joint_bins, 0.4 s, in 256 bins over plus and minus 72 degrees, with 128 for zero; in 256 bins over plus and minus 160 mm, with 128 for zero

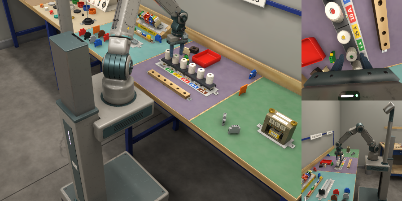R joints -41 38 -35 106 30 45 95, 542 121 99, 0 0 -100, -97 25 0, 50. Torso joints 532. Base. Camera -571 -949 968, 52 59 -62, 77 -64 3

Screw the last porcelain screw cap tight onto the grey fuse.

133 130 135 129 127 123 109 116 128 128 128 128
